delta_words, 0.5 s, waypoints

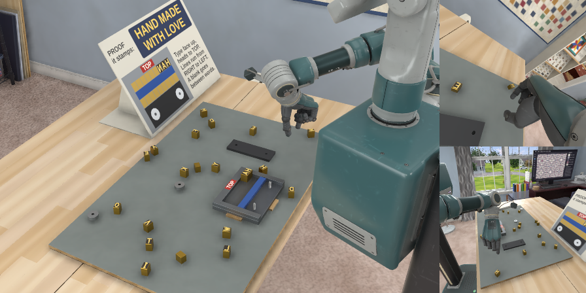R 195 804 1217, 0 100 0, 65 0 76, 17, tips 15 25 124, 15 69 125, 6 44 74, -10 40 66, -21 39 60. Camera 885, 0 58 82, 100 0 0

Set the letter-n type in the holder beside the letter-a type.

R right 49 down 7 away 54 cw 37 close 1t500500500i499499500m500500500r500500500l500500500
